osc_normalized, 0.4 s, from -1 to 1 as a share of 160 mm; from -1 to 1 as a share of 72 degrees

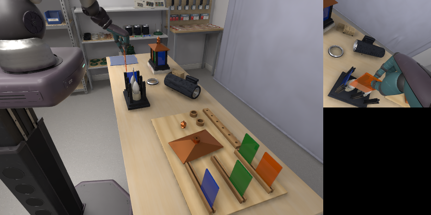R 242 475 300, 5 1 -100, 99 16 5, 0, tips 15 40 124, 16 55 126, 7 45 65, -10 41 58, -22 41 53. Base. Camera 367 -487 578, 7 82 -56, 100 -8 1

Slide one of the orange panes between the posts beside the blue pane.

[-0.003, 0.006, -0.082, -0.003, 0.000, 0.006, 1.00, 0.000, 0.000, 0.000, 0.000, 0.000, 0.000, 0.000, 0.000, 0.000, 0.000, 0.000, 0.000, 0.000, 0.000, 0.000, 0.000, 0.000, 0.000]
